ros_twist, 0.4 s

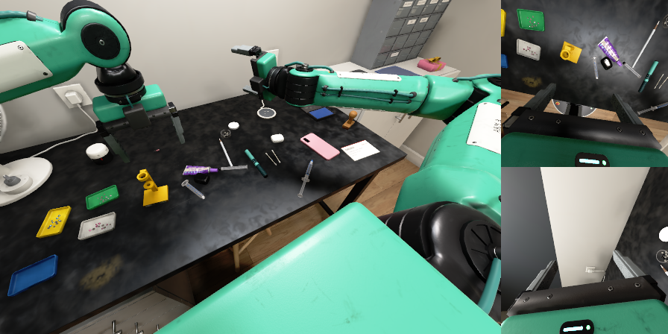R 638 -322 282, 97 24 -9, -2 -26 -97, 110. L 501 -16 225, 0 0 -100, 0 -100 0, 110. Base. Camera 122 -42 505, 57 -34 -75, -51 -86 0

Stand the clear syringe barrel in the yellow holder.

right_twist: {linear: {x: 0.050, y: -0.079, z: -0.113}, angular: {x: 1.74, y: 0.90, z: -1.07}}
right_gripper: {position: 0.110}
left_twist: {linear: {x: 0.000, y: 0.000, z: 0.000}, angular: {x: 0.00, y: 0.00, z: 0.00}}
left_gripper: {position: 0.110}
cmd_vel: {linear: {x: 0.000, y: 0.000}, angular: {z: 0.000}}
